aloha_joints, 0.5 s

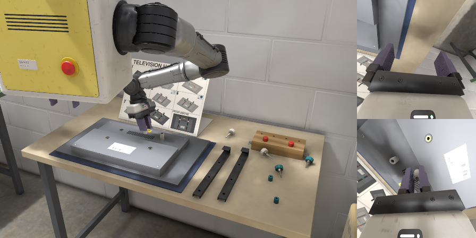R joints 63 20 -107 102 67 -87 29, 356 -75 909, -15 -26 -95, -87 50 0, 15. L joints 73 59 -109 115 66 -64 63, 400 299 959, 0 0 -100, 0 100 0, 94. Torso joints 503. Base. Camera -749 -486 1531, 87 22 -45, 24 -97 -1
[1.267, 1.034, -1.903, 2.004, 1.145, -1.118, 1.097, 1.00, 1.105, 0.353, -1.862, 1.782, 1.176, -1.517, 0.509, 0.16, 0.503, 0.000, 0.000, 0.000]

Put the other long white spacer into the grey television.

[1.267, 1.035, -1.903, 2.005, 1.145, -1.117, 1.097, 1.00, 1.093, 0.062, -1.786, 1.388, 1.240, -1.543, 0.381, 0.00, 0.503, 0.000, 0.000, 0.000]
